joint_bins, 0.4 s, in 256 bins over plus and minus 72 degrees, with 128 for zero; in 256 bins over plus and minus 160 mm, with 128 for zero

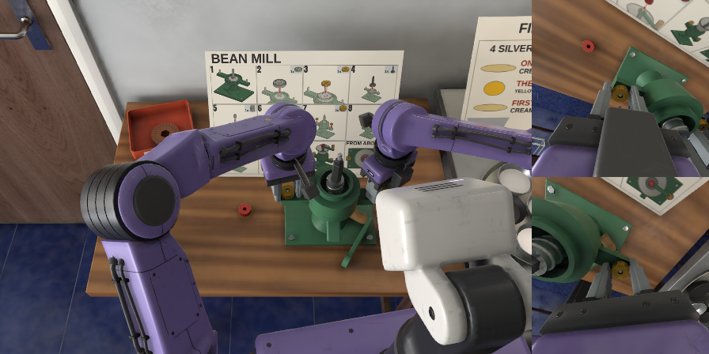R joints 95 45 93 115 -43 -118 -97, 432 -129 129, -2 -1 -100, 45 -90 0, 34. L joints 140 12 42 102 -21 -69 77, 465 59 128, 0 0 -100, 9 -100 0, 34. Torso joints 628. Base. Camera -34 160 979, 54 -6 -84, -16 -99 -3

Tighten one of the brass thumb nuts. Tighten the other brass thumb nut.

128 128 128 128 129 127 126 0 128 128 128 128 129 128 130 0 128 128 128 128
